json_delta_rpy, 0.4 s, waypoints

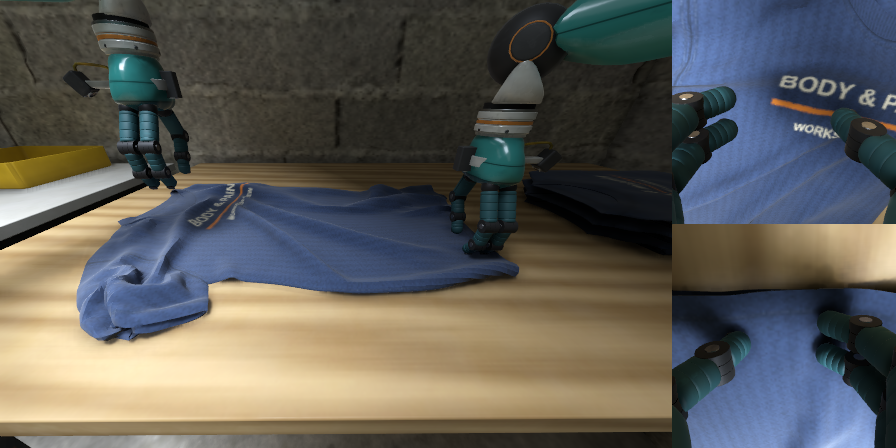R 498 -206 18, -1 1 -100, -100 -1 1, 42, tips 0 -30 145, 12 29 147, -12 28 147. L 548 260 106, 0 1 -100, 99 15 0, 60, tips 0 39 146, 12 -38 146, -12 -38 147. Base. Head 0 28. Camera 194 0 199, 88 0 -47, 0 -100 0

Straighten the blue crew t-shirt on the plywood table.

{"right": {"position": {"x": -0.2, "y": -0.2, "z": -2.4}, "rotation": {"roll": -0.1, "pitch": 0.0, "yaw": -0.1}, "grip": 0.34, "thumb": {"thumb_x": 0.0, "thumb_y": -0.5, "thumb_z": 0.2}, "index": {"index_x": 0.0, "index_y": 0.4, "index_z": 0.6}, "middle": {"middle_x": 0.0, "middle_y": 0.0, "middle_z": -0.2}}, "left": {"position": {"x": -63.5, "y": 6.7, "z": -0.2}, "rotation": {"roll": -0.3, "pitch": 0.5, "yaw": 7.1}, "thumb": {"thumb_x": 0.0, "thumb_y": -0.3, "thumb_z": 0.0}, "index": {"index_x": 0.0, "index_y": -0.3, "index_z": 0.0}, "middle": {"middle_x": 0.0, "middle_y": 0.3, "middle_z": 0.0}}, "base": {"forward": -0.2, "left": -0.1, "turn_left": 0.0}}
